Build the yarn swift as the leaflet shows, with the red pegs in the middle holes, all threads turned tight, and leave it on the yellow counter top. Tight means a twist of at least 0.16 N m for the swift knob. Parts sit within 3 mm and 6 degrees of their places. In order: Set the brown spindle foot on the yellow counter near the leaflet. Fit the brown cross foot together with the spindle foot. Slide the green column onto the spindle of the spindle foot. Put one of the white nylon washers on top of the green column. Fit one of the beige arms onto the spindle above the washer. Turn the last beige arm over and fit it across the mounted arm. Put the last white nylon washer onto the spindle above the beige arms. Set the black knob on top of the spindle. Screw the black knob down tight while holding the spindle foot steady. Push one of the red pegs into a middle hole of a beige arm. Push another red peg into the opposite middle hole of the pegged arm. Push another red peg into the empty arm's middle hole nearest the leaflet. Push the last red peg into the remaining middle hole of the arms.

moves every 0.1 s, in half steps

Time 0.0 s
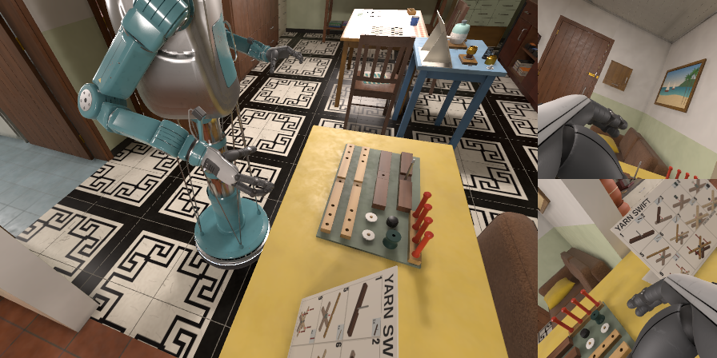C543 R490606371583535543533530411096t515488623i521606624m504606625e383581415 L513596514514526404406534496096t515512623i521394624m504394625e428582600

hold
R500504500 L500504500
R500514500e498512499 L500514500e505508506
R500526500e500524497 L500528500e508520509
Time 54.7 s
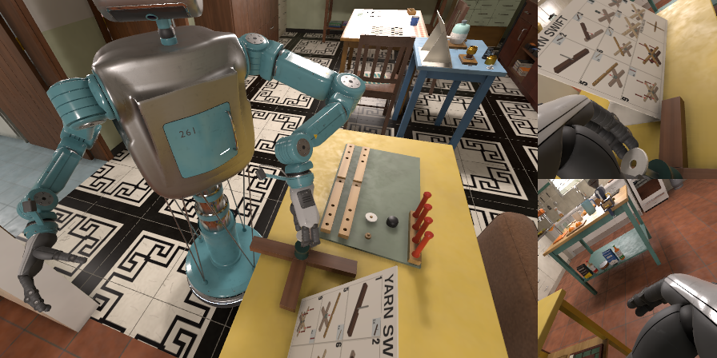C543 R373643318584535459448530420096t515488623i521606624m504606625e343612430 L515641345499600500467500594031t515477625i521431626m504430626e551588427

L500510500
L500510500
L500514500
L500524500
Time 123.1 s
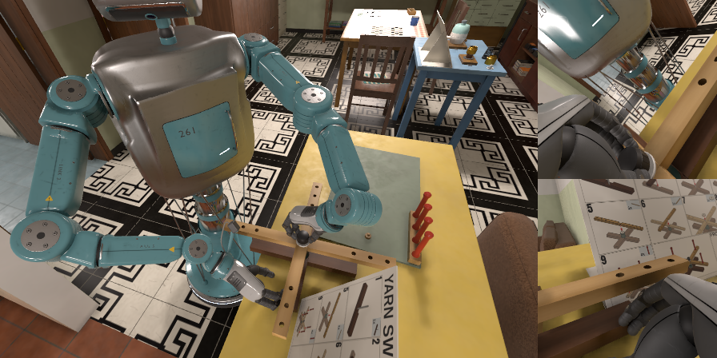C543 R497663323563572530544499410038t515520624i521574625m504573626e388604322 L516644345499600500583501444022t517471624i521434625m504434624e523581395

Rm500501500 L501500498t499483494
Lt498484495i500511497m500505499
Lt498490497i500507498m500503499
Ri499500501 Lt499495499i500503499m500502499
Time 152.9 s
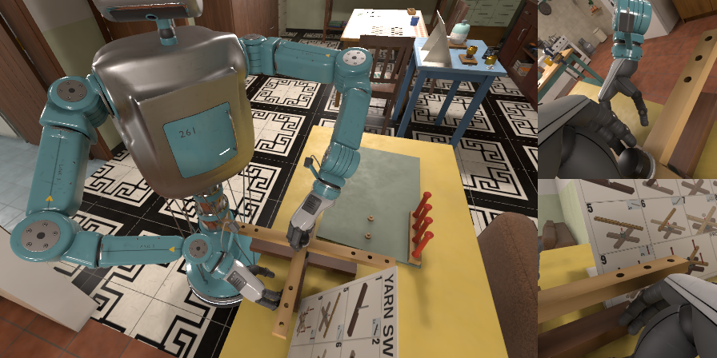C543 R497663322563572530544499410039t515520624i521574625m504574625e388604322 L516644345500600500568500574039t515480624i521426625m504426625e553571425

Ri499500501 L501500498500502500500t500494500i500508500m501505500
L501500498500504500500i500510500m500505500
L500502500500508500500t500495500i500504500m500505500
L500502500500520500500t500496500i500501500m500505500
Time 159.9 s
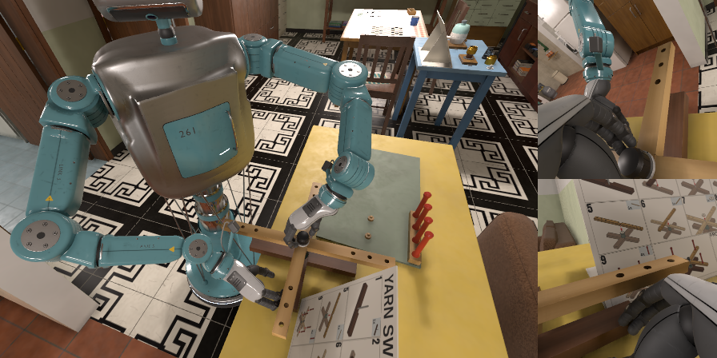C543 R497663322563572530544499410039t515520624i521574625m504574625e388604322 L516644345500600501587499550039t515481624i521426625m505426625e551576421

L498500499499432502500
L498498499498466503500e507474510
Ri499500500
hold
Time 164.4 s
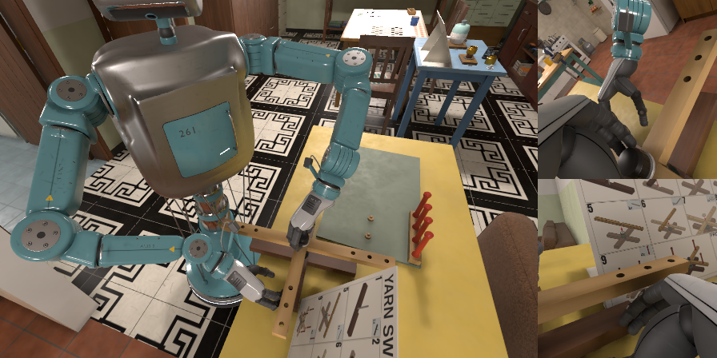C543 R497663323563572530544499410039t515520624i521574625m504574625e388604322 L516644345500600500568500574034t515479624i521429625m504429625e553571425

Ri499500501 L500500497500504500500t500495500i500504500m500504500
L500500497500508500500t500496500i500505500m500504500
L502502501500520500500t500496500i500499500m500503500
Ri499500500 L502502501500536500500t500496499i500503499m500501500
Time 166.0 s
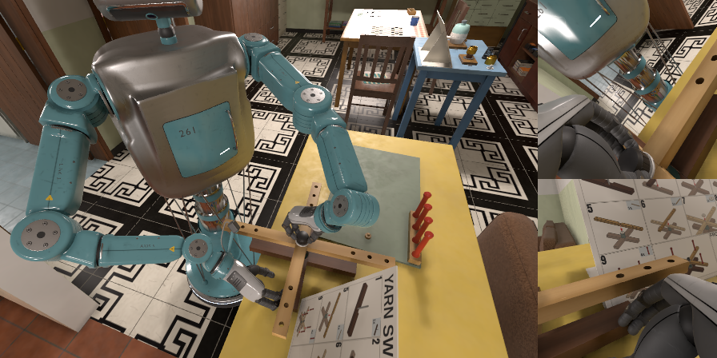C543 R497663322563572530544499410038t515520624i521574625m504574625e388604322 L516644346500600500582500443022t516472624i521435625m504435625e523581394

Lt498490497i500508498m500504498
Li500507498
Lt499495499i499504499m500502499
L501500498500498500500t500499500i499500500m500501500
Lt500501500i500499500m500499500
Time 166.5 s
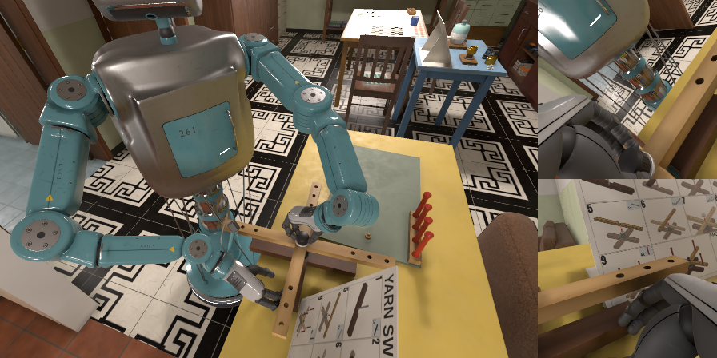C543 R497663322563572530544499410039t515520624i521574626m504574625e388604322 L516644345500600500582500443024t516474624i521435625m504434625e523581395

L501500498500496500500t500501500i500498500m500498500
L501500498500486500500t500501500i500498500m500498500
L501500498500472500500t500502500i500498500m500497500
L500502500500454500500t500506500i500493500m500494500e558494539
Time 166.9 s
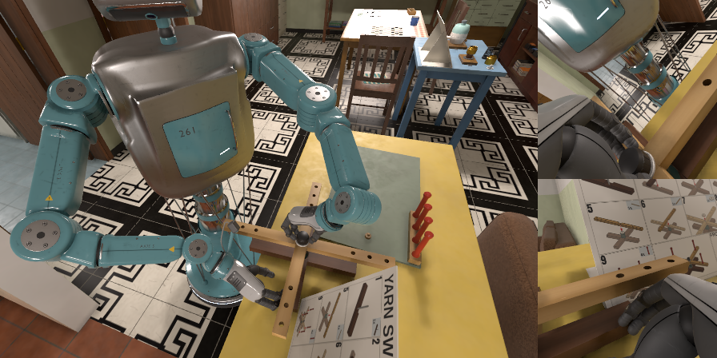C543 R497663322563572530544499410039t515520624i521574626m504574625e388604322 L516644345500600500588500452028t516475624i521432626m504432625e527581397

L500502500500434500500t499505500i500493499
L500500500500420500500i500495500
L500498500499414502500i500499500e576492579
L500500500499412502500
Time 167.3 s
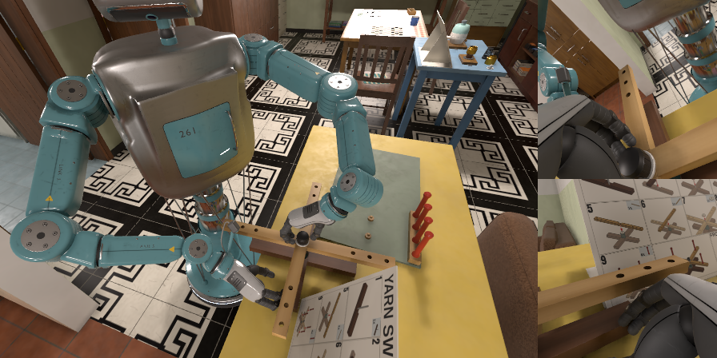C543 R497663322563572530544499410038t515520624i521574626m504574625e388604322 L516644345501600500600499504039t515480624i521425625m504427625e543579411

L500500500499412502500
Ri499501499 L500500500499414502500e543472562
L501500498500414500500
L500500497499434502500
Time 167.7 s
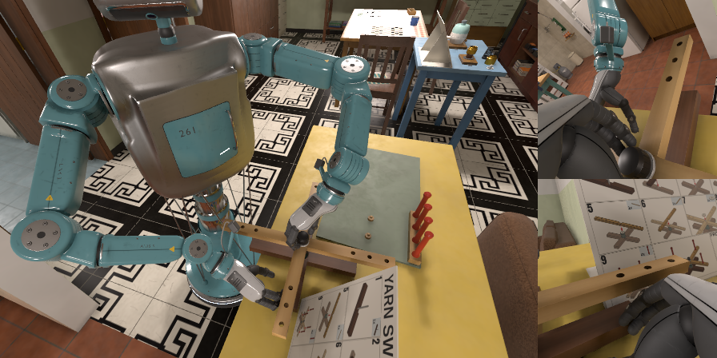C543 R497663323563572530544499410039t515520624i521574625m504574625e389604322 L516644345501600500578499563039t515480624i521426625m504427625e552573423

Ri499500500 L498500499499466502500
hold
Ri499499501
hold
Lt500498500i500502500m501502500
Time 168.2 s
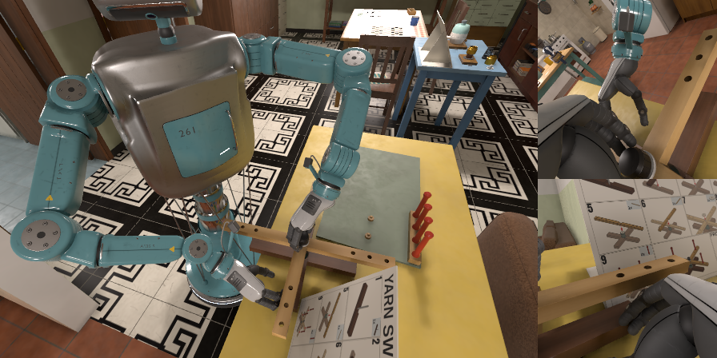C543 R497663322563572530544499410039t515520624i521574625m504574625e388604322 L516644345500600500567500574039t515480624i521426625m504427625e553571425

Lt500492500i500508500m501508500
L498502499500502500500t500497500i500502500m500501500
L498502499500506500500t501488498i499507499m500503499
L500500500500510500500t500501500i500503500m500503500
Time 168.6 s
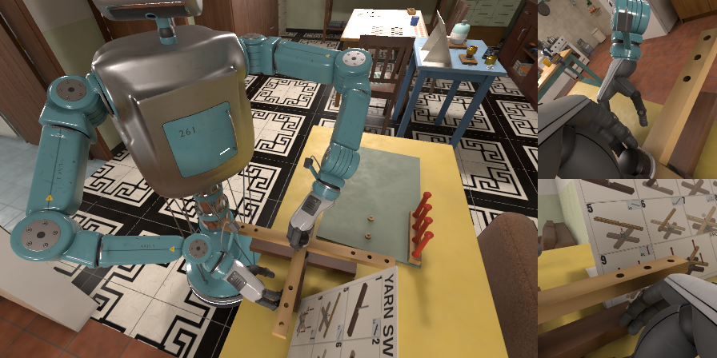C543 R497663322563572530544499410039t515520624i521574625m504574625e388604322 L515644345500600500569500573030t516475624i521431625m504430625e553571425

L500500500500520500500i500504500
L501500498500534500500i500498500m500504500
L501502498500564500500t500494499i500503499m500501500e480530467
L503502500502590501500t501485497i500508498m500502499
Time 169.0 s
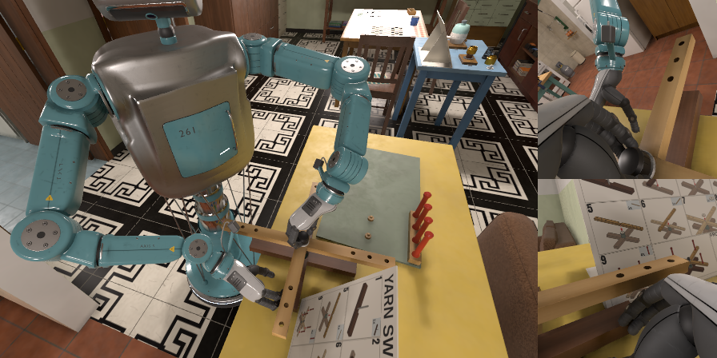C543 R497663322563572530544499410039t515520624i521574625m504574625e388604322 L516644345501600500586500551027t516476624i521432625m504434625e551576422

L500502500502602501500t501477494i499515496m500505498
L500500500500604500500t502475492i499518495m500507497e428514413
Ri498500500 L502500501500604500500t502474491i499519494m500508497
L501500498500598500500i499520494m501509497
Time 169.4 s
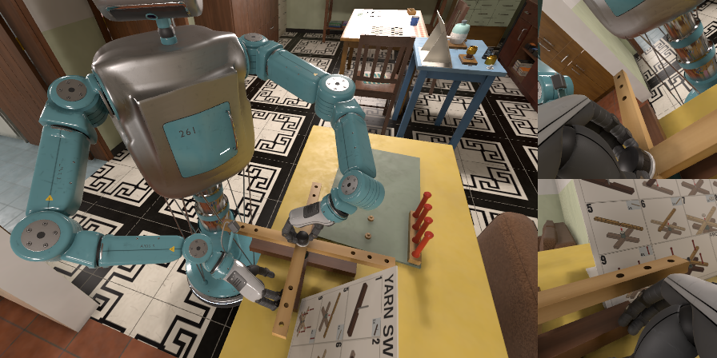C543 R497663322563572530544499410038t515520624i521574625m504574625e388604322 L516644345499600500598501479023t516472624i521434625m504435625e537580404

L500500500501564498500t502477492i499518494m501508497
Lt501479493i500516495m501506498
Ri499500501 Lt498481494i500515495m500504498
Lt498483495i500513496m500504499
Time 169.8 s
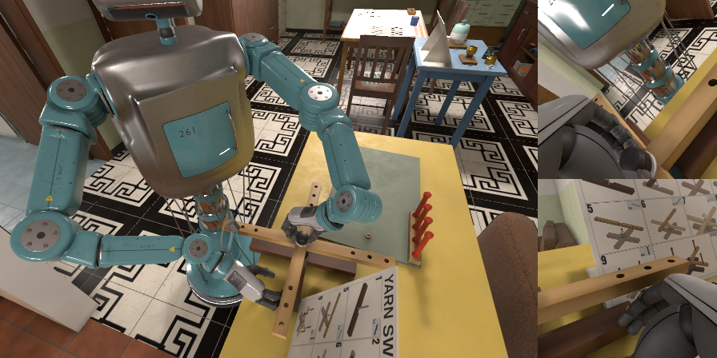C543 R497663322563572530544499410038t515520624i521573625m504574625e388604322 L516644345499600500588501453023t518473624i521434625m504436625e527581397

Lt497485496i500512497m500503499
Ri499501500 Lt499492498i500506498m500502499
Lt500499500i501500500m501500500
L503502500500498497500t500501500i500499500m500499500
L503502500500494497500t500501500i500498500m500498500
Ri499501500 L504500501500486500500t500501500i500498500m500497500
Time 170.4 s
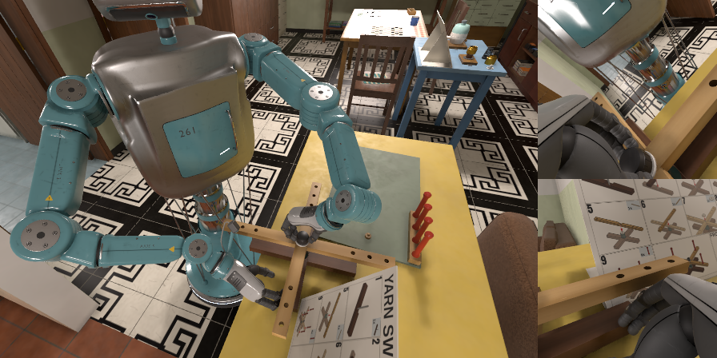C543 R497663322563572530544499410038t515520624i521574626m504574625e388604322 L516644345500600500589500455027t518475624i521432626m504435625e528581398

L502500501500474500500t500502500i500497500m500497500
L502502501500450500500t499506500i500495500m500493500e556492542
L501502498500422500500t498505500
Ri499501500 L501500498500402500500
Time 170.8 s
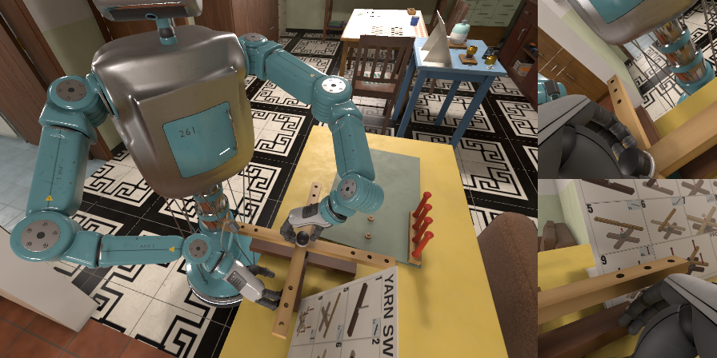C543 R497663322563572530544499410039t515520624i521574626m504574625e388604322 L516644345500600500599500489037t517480625i521427626m504428625e539580406

L500500500500396500500m500498500e576484592
L500500500497396500500t499500500
L500500497497400500500e545458566
L500498497499418502500e526444539
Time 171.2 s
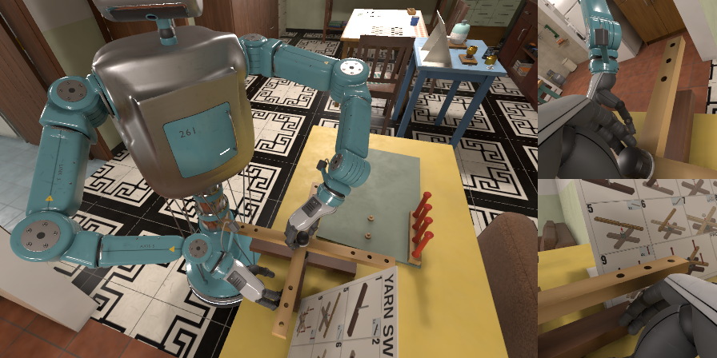C543 R497663323563572530544499410039t515520624i521574625m504574625e388604322 L516645345501600500581499559039t515481625i521427626m504427625e552574423

L498498499499454502500
hold
hold
hold
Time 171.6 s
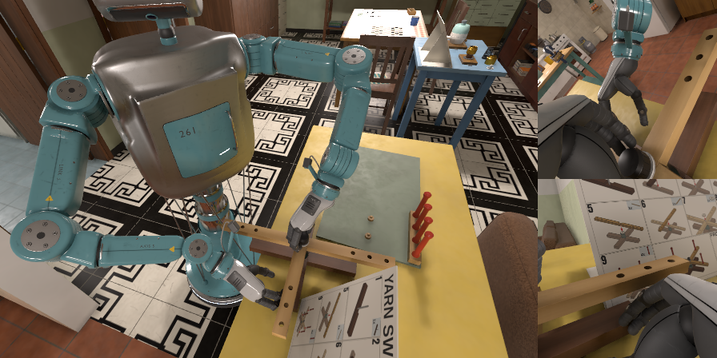C543 R497663323563572530544499410039t515520624i521574625m504574625e388604322 L515644345500600500567500574039t515481625i521427626m504426625e553569424

Lt500498500i500502500m500501500
L500500500499502502500t500494500i500506500m500507500
L500500500499504502500m500510500
L500500500500508500500t500495500i500506500m500504500
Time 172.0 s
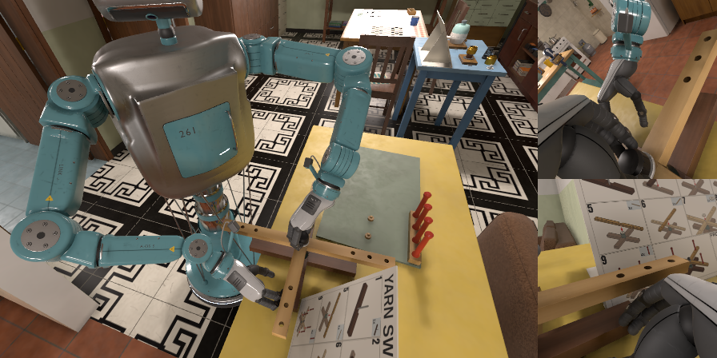C543 R497663323563572530544499410039t515520624i521574625m504574625e388604322 L515644345500600499569501573028t515476625i521432626m504434625e553570425

L503500500501520498500t500495500i500505500m500504500
Ri499500500 L503502500501534498500t500496499i500503499m500501500
L501502498500546500500t500487496i500509497m501505498
L500500500500548503500t500480493i500514495m501507497
